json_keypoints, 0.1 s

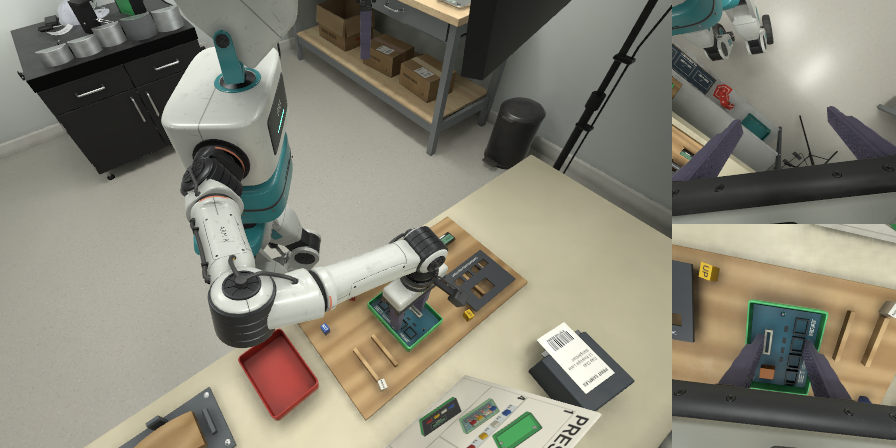R 445 -374 896, 0 0 -100, -75 -66 0, 58. L 347 271 1195, 0 0 -100, 0 100 0, 128. Base. Camera 342 -722 1662, -7 62 -78, 100 5 -5
{"right": {"points": [445.4, -374.6, 1016.1, 474.7, -348.6, 896.1, 415.6, -400.0, 896.1]}, "left": {"points": [346.8, 271.3, 1315.1, 346.8, 345.4, 1195.1, 346.8, 197.4, 1195.1]}, "base": [0.0, 0.0, 0.000]}

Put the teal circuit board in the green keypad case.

{"right": {"points": [445.3, -374.5, 1016.1, 480.4, -343.7, 896.1, 409.9, -405.0, 896.1]}}
